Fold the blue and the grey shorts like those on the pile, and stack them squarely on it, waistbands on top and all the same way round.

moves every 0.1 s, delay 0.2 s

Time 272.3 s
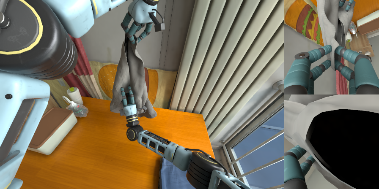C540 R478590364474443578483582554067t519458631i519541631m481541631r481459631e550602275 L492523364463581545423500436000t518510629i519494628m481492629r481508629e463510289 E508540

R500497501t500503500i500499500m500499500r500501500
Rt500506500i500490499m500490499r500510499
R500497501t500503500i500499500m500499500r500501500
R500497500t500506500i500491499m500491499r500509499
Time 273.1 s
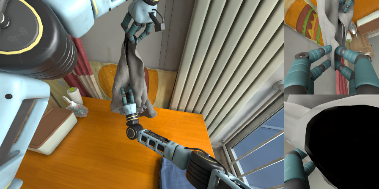C540 R477589365474443578483582554040t519471631i519527630m481527631r481473631e549601276 L492523364463581545423500436000t518510629i519494628m481492629r481508629e463510289 E508540

Rt500501501i500502501m500502501r500498501
Rt500503500i500497500m500497500r500503500
Rt500510497i500486496m500485496r500514496
Rt500504499i500494499m500494499r500506499
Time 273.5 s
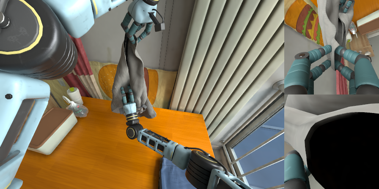C540 R477589366474443578483582554037t519473631i519526631m481526631r481474631e549601276 L492523364463581545423500436000t518510629i519494628m481492629r481508629e463510289 E508540

Rt500510498i500486496m500485496r500515496
Rt500515495i500479492m500479491r500521492
Rt500515495i500480492r500520492
Rt500514495i500482492m500482492r500518492
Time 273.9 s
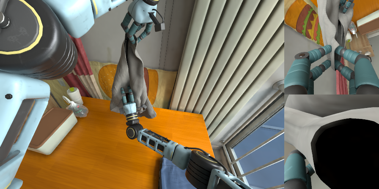C540 R477589366474443578483582554015t519482629i519514628m481513628r481486628e549601276 L492523364463581545423500436000t518510629i519494628m481492629r481508629e463510289 E508540

Rt500507499i500492498m500489496r500511496
Rt500511496i500487494m500483492r500516492
Rt500510496i500487494m500484493r500516493
Rt500515493i500480489m500477488r500523488
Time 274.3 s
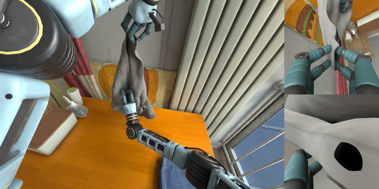C540 R477589366474443578483582554001t519489628i519506626m481508627r481492627e549601276 L492523364463581545423500436000t518510629i519494628m481492629r481508629e462510289 E508540

Rt500516492i500479487m500476486r500524486
Rt500517492i500478487m500475485r500525485
Rm500475484
Rr500526484
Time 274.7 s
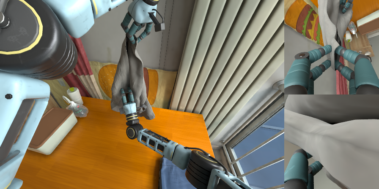C540 R477589366474443578483582554000t519489628i519505627m481508628r481492628e549601276 L492523364463581545423500436000t518510629i519494628m481492629r481508629e462510289 E508540

Rt500518491i500478486
Rm500474484
hold
hold
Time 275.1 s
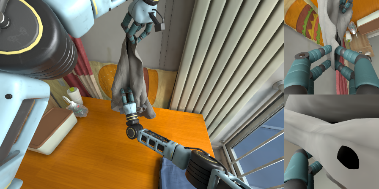C540 R477589366474443578483582554000t519489629i519505627m481508628r481492628e549601276 L492523364463581545423500436000t518510629i519494628m481492629r481508629e462510289 E508540

hold
Ri500477486
hold
hold
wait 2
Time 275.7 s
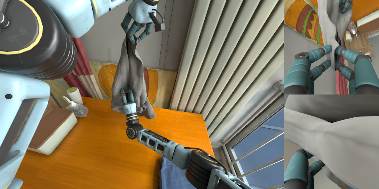C540 R477589366474443578483582554000t519489629i519505627m481508628r481492628e549601276 L492523364463581545423500436000t518510629i519494628m481492629r481508629e462510289 E508540

hold
hold
hold
hold
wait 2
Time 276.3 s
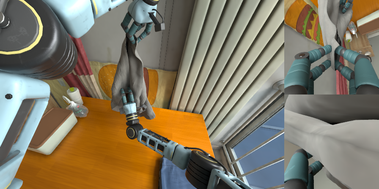C540 R477589366474443578483582554000t519489629i519505627m481508628r481492628e549601276 L492523364463581545423500436000t518510629i519494628m481492629r481508629e462510289 E508540

R500499489501500498500e509501500 L499500498
R501499480501499495500 L497500499
R502499472502499493500 L496501500
R504498468502499492500 L495501501
R505497467503499491500 L495502501
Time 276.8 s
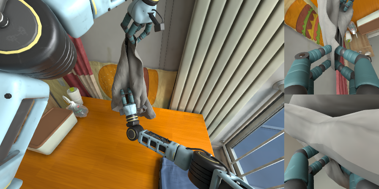C540 R477589363473443578485582555000t519489629i519505627m481508628r481492628e551601275 L491523364463581545423500436000t518510629i519494628m481492629r481508629e462510289 E508540

R506497467503499491500 L494502501
R507497468504499490500 L493503501
R508497469504499490500 L492503502
R509497470504498489500e532502493 L492504502
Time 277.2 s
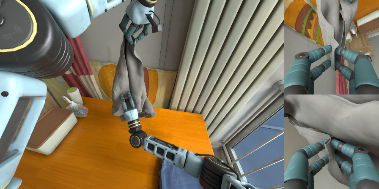C540 R478588353467445576492582556000t519489629i519505627m481508628r481492628e560605272 L490524365463581545423500436000t518510629i519494628m481492629r481508629e460510290 E508540

R510496472504498487500 L492504502
R510494476504498485500 L492503501
R511491479505498484500 L493503501
R511487482505498483500 L492503501
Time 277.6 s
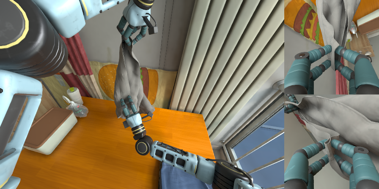C540 R481588344459447574502581559000t519489629i519505627m481508628r481492628e570607269 L487526366463581545423500436000t518510629i519494628m481492629r481508629e458509290 E508540

R512484483506498483500 L492503501
R513480483506498482500 L491503501
R514478483506498482500 L491503501
R515476484505498482500 L491503501
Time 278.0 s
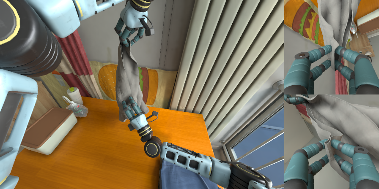C540 R484584339448452571515576563000t519489629i519505627m481508628r481492628e580605267 L485527367463581545423500436000t518510629i519494628m481492629r481508629e455509291 E508540

R515475485505497483500e534479497 L492504501
R516474486505497483500e533475499 L492504501
R516474487505497483500 L492504501
R517474489505498482500 L493504500
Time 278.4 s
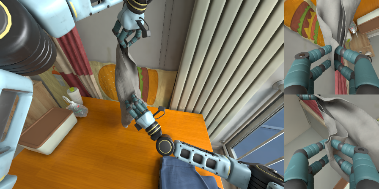C540 R489578334438460567528569567000t519490629i519505627m481508628r481492628e591601265 L482528368462581545423500436000t518510629i519494628m481492629r481508629e452509291 E508540

R518475491506498482500 L494504500
R519475493506498482500 L494505499
R520477495505498483500 L495505499
R522478498505498484500 L496505498
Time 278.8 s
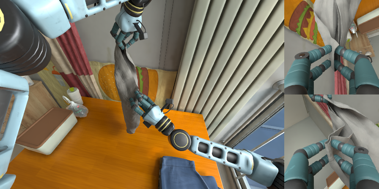C540 R494570331430469564538559571000t519490629i519505627m481508628r481492628e601591265 L480530369462581546423500436000t518510629i519494628m481492629r481508629e449509292 E508540

R523479500504498484500 L496505498
R525479501504498485500 L497506498e499497498
R525480502504498486500 L497506498e502494494
R526480503504498487500 L497506498e504492492
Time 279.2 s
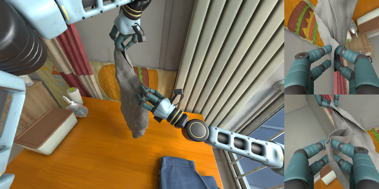C540 R501564331424479561546548575000t519490629i519505627m481508628r481492628e610578264 L479532369462581546423500436000t518510629i519494628m481492629r481508629e447509292 E508540

R525481503504498487500 L497505498e505492491
R525481504504499487500 L497505498e505493493
R525482505504499486500 L497505498e505493493
R525482506504499486500 L497505498e505494494
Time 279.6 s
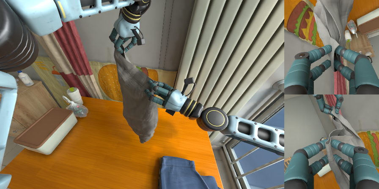C540 R509558332420488558551538578000t519490629i519505627m481508628r481492628e617566260 L478534369462581546423500436000t518510629i519494628m481492629r481508629e447506290 E508540

R526483506503499486500 L497506498e505495494
R526483507504498485500 L497506498e505496495
R525483508504498484500e505478487 L496506498e504496495
R524484510504498485500 L496507498e504496495
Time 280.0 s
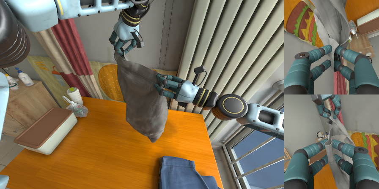C540 R517554334418498557555527579000t519490629i519505627m481508628r481492628e621556255 L478536369462581545423500436000t518510629i519494628m481492629r481508629e448504287 E508540

R522486511503499485500 L496507499e504496495
R521487514503499488500 L496507498e504496495
R520488517503500490500 L495507498e504496495
R519488519502500492500 L494506497e504496495
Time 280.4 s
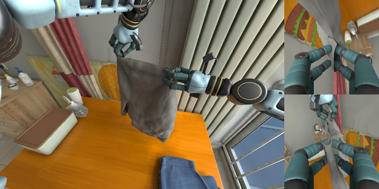C540 R524549338417509556556514581000t519490629i519505627m481508628r481492628e622550252 L477539369462581546423500436000t518510629i519494628m481492629r481508629e449502285 E508540

R518489521502500493500 L494507497e503496495
R517490523502499493500 L494507497e503497495
R515491524502499493500 L493506497e502497496
R513493526502500494500t500518491 L492506498e501498497
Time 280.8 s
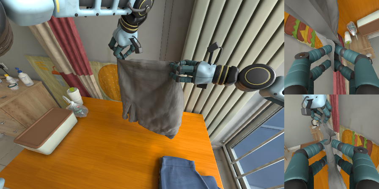C540 R530546344418515555557507582000t519490629i519505627m481508628r481492628e621548253 L476541369463581545423501436000t518510629i519494628m481492629r481508629e449501283 E508540

R510494526502500494500 L492504498
R507496519 L493503498499500501500
Rr500527483
Ri500478485m500474483
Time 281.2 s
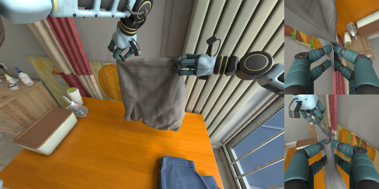C540 R533545352418520554556502583000t519489629i519504627m481507628r481492628e619547258 L476543368463581545423501436000t518509629i519493628m481492629r481508629e450499281 E508540

Rt500519490 L495500499m500527483
hold
hold
hold
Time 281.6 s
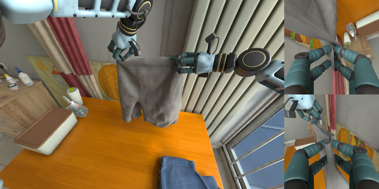C540 R534544354419521554556501583000t519489629i519504627m481507628r481492628e617547260 L475543368463581544424500435000t518509629i519493628m481492629r481508629e450499281 E508540

hold
hold
hold
hold
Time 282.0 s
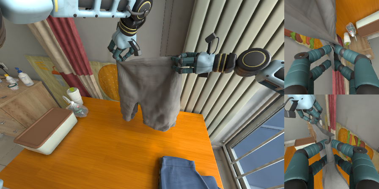C540 R534544354419521554556501583000t519489629i519504627m481507628r481492628e617547260 L475543368463582544424500435000t518509629i519493628m481492629r481508629e450500281 E508540

hold
hold
hold
hold
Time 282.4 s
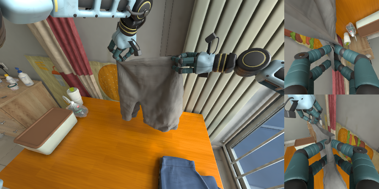C540 R534544354419521554556501583000t519489629i519504627m481507628r481492628e617547260 L475543368463581544424500435000t518509629i519493628m481492629r481508629e450500281 E508540

hold
hold
hold
hold
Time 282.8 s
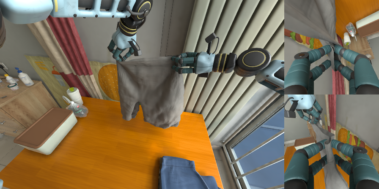C540 R534544354419521554556501583000t519489629i519504627m481507628r481492628e617547260 L475543368463582544424500435000t518509629i519493628m481492629r481508629e450500281 E508540

hold
hold
hold
hold
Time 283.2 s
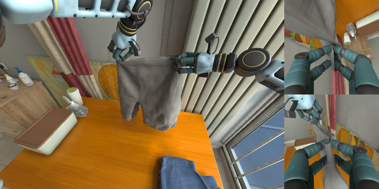C540 R534544354419521554556501583000t519489629i519504627m481507628r481492628e617547260 L475543368463582544424500435000t518509629i519493628m481492629r481508629e450500281 E508540

hold
hold
hold
hold
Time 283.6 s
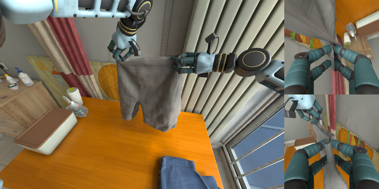C540 R534544354419521554556501583000t519489629i519504627m481507628r481492628e617547260 L475543368463582544424500435000t518509629i519493628m481492629r481508629e450500281 E508540

hold
hold
hold
hold
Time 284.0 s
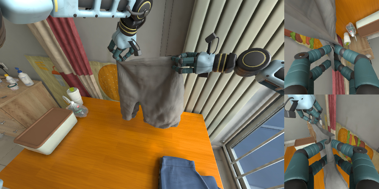C540 R534544354419521554556501583000t519489629i519504627m481507628r481492628e617547260 L475543368463582544424500435000t518509629i519493628m481492629r481508629e450500281 E508540

hold
hold
hold
hold
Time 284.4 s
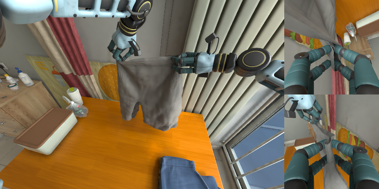C540 R534544354419521554556501583000t519489629i519504627m481507628r481492628e617547260 L475543368463582544424500435000t518509629i519493628m481492629r481508629e450500281 E508540

hold
hold
hold
hold
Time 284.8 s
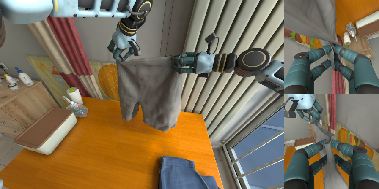C540 R534544354419521554556501583000t519489629i519504627m481507628r481492628e617547260 L475543368463582544424500435000t518509629i519493628m481492629r481508629e450500281 E508540

hold
hold
hold
hold
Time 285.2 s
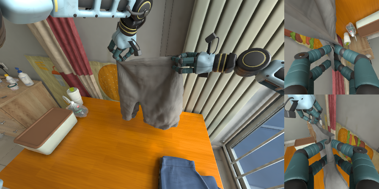C540 R534544354419521554556501583000t519489629i519504627m481507628r481492628e617547260 L475543368463582544424500435000t518509629i519493628m481492629r481508629e450500281 E508540

hold
hold
hold
hold
